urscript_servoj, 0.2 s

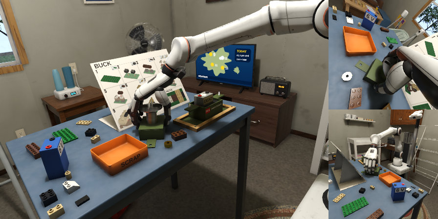R joints -13 15 91 13 51 -60, 662 234 46, 1 0 -100, 71 71 1, 84, tips 22 15 177, 30 120 178, 6 121 178, -18 121 173, -39 118 155. Torso joints 251. Base. Camera 57 679 398, 71 -60 -37, -67 -74 -9
servoj([-0.2351, 0.2587, 1.5924, 0.2307, 0.8891, -1.0387])
rq_move(97)
set_thumb([0.022, 0.015, 0.177])
set_index([0.030, 0.120, 0.178])
set_middle([0.006, 0.121, 0.178])
set_ring([-0.018, 0.121, 0.173])
set_little([-0.039, 0.118, 0.155])
set_torso([0.251])
set_base([0.000, 0.000, 0.0000])

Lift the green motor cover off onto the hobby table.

servoj([-0.2353, 0.2598, 1.5921, 0.2305, 0.8879, -1.0378])
rq_move(92)
set_thumb([0.022, 0.013, 0.177])
set_index([0.030, 0.122, 0.178])
set_middle([0.006, 0.123, 0.178])
set_ring([-0.018, 0.123, 0.173])
set_little([-0.039, 0.120, 0.155])
set_base([0.000, 0.000, 0.0003])
